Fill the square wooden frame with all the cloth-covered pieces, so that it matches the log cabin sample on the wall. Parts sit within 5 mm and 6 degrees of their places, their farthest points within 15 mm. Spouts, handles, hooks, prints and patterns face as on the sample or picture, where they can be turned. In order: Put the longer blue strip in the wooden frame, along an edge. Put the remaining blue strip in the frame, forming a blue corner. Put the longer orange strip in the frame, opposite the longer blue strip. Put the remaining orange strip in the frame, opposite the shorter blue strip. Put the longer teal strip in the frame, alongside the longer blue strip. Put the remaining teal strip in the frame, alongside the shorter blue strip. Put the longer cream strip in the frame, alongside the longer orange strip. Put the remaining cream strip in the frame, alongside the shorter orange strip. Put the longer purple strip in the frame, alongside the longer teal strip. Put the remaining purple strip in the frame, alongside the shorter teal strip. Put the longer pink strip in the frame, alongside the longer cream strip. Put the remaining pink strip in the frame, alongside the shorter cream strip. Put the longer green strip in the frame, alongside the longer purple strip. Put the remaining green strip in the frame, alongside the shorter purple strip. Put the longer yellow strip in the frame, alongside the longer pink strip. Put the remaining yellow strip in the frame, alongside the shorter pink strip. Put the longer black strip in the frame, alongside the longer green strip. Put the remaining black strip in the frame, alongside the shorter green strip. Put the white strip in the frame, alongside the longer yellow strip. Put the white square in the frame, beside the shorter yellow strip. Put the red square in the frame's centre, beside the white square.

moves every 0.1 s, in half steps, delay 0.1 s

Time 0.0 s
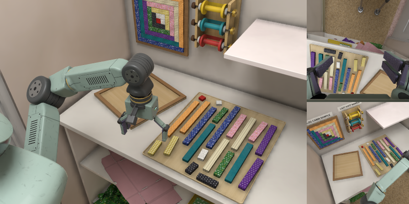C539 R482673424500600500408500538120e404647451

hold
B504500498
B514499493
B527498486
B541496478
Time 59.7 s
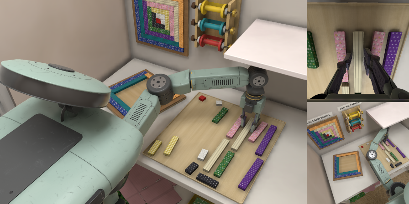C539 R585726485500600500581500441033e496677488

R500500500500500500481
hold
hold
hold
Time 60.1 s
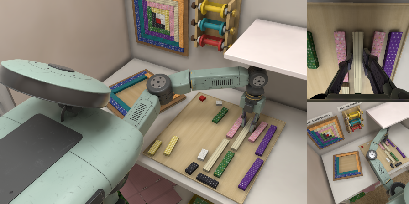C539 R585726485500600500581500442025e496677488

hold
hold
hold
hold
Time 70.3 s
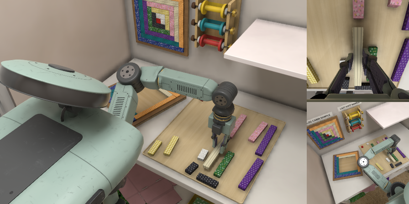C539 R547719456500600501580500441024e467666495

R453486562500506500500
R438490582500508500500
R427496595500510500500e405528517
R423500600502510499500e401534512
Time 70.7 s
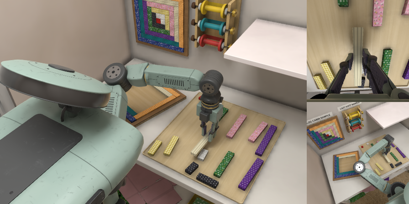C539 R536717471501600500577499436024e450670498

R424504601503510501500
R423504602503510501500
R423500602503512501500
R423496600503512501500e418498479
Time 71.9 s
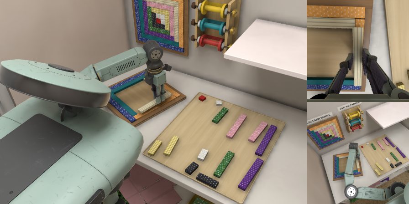C539 R490719532503600502561500421024e409677490

R485508517
R496502505
hold
hold
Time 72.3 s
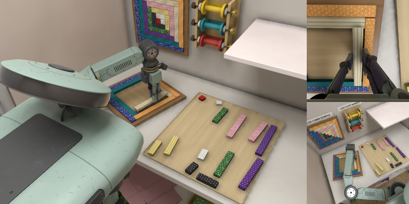C539 R488720534503600502561500420024e408678490

hold
hold
R502500499
hold
R502500499
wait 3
R500508500
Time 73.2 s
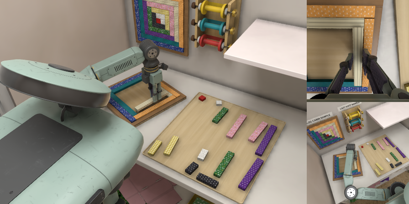C539 R488720534503600502561500420024e409678490

R500516500
R498514497
R495506496
R498508497499500503500
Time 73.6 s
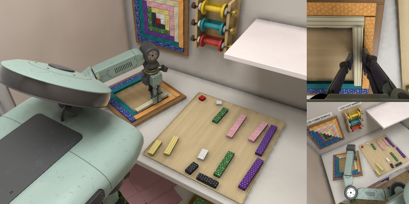C539 R488722533503600502561500421024e408679490

R502514496497500507500
R507512495496500505500
R505504497
R503500498
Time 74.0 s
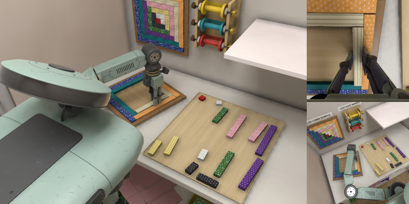C539 R489724532500600500560500420024e410679491

R502502499500500500500
hold
hold
R502500499500500500510
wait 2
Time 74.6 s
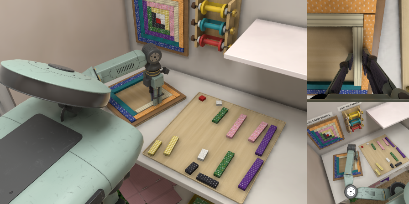C539 R489724532500600501560500420026e410679491

hold
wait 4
R498502501
hold
hold
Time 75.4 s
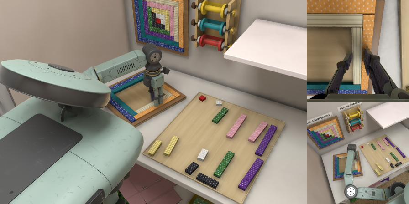C539 R489724532500600500560500420034e410679491

R498490501
R502478499
R519472489500500500500
R540474477500498500500
R570482464500494500500
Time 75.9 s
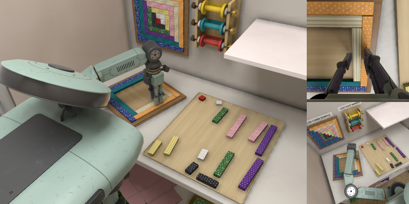C539 R491720531500600500561500421034e412676492

R592486451500492500500
R607494440500492500500
R610498438500492500500
R613502439500492500500
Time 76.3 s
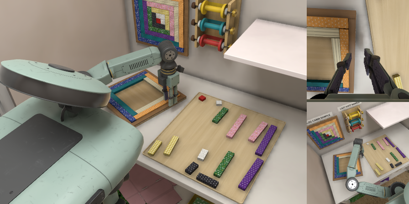C539 R511717520500600500565500424034e428672496

R613504439499492498500
R613514439499492498500
R612524437500492500500
R615518437500492500500
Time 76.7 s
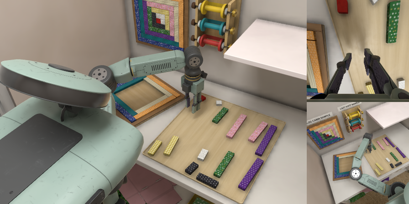C539 R535719507500600500570500428034e449670498

R613508439501492497500
R612500440501490497500
R614500436501490497500
R615500437500492500500
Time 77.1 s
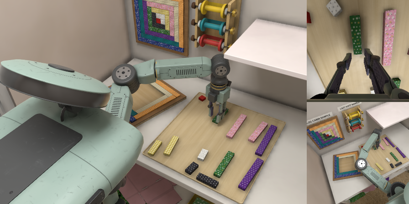C539 R559721494500600500574500433034e472669495

R613498439502492499500
R612494440501492497500
R613490439501492497500
R602490444502492499500
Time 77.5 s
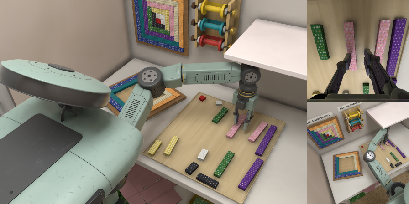C539 R583720480500600500578500438034e497670484

R588492451502494499500
R567504466501496497500
R546514478499496498500
R523514491
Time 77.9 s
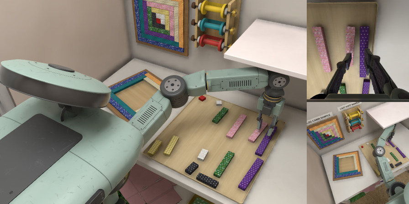C539 R600720471500600500581500441034e512673473

hold
hold
hold
R500512500
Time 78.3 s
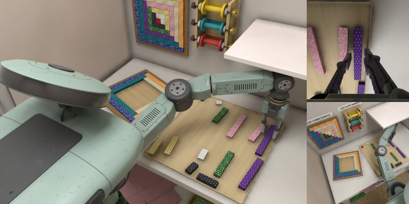C539 R602721470500600500581500442034e512673473

R500524500
R498528501
R498522501
R500512500
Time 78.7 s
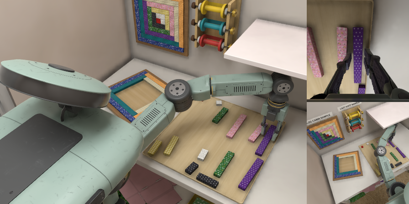C539 R602726470500600500581500442034e512675474

hold
hold
R500498500500500500480
hold
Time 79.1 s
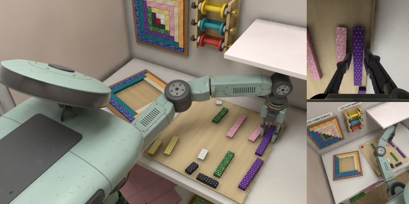C539 R602726470500600500581500442032e512675474

hold
hold
hold
hold
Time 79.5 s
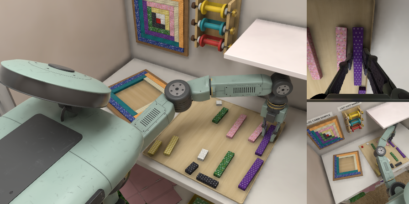C539 R602726470500600500581500442025e512675474

hold
hold
hold
hold
R500476500
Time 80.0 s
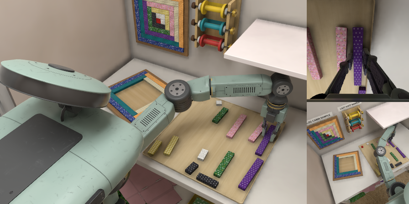C539 R602726470500600500581500442024e512675474

R497454499
R481454508502496499500
R460476520502490499500
R430498536500484500500
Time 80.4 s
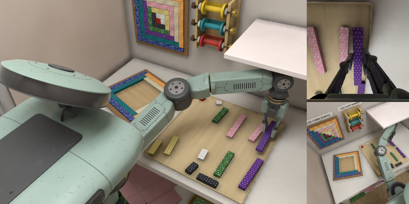C539 R598719472501600501583500444024e508671476

R407514545498478501500
R393514552498474501500e394496568
R385510555498472501500
R382504558500472500500
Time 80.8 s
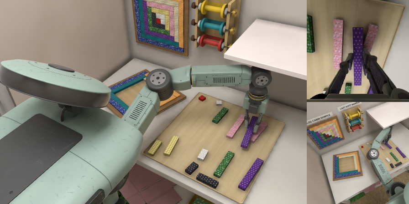C539 R580721481501600501590499457024e486669490

R382500558501472502500
R383500556499470503500e386498533
R385500555498472501500e392520531
R383500559498472501500e387520523
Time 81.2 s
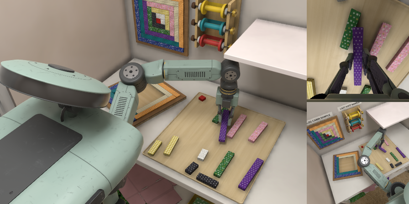C539 R553721494501600502598499479024e462669497

R383496559501472502500e388504507
R387486554501472502500e395492495
R387478554501472502500
R382482558498470501500
